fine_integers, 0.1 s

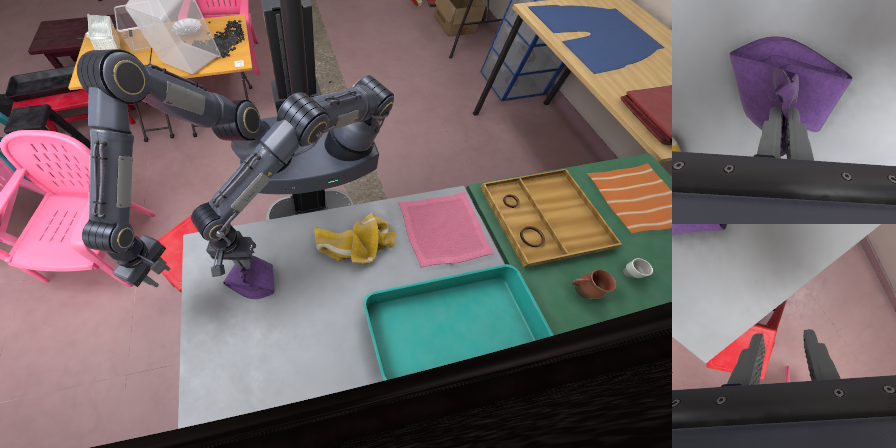R 419 -471 133, 0 0 -100, 82 -57 -1, 39. L 415 -256 89, 6 10 -99, -30 -95 -12, 5. Base. Camera 840 -90 951, -50 12 -86, 22 98 1
41901,-47123,13311,-27745,-14614,36,3858,41536,-25611,8894,-29935,4640,-676,489,0,0,0

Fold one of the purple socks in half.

41942,-48349,13273,-26338,-17114,-5,3959,40769,-27397,6679,-29493,5358,-935,0,-4,7,-1
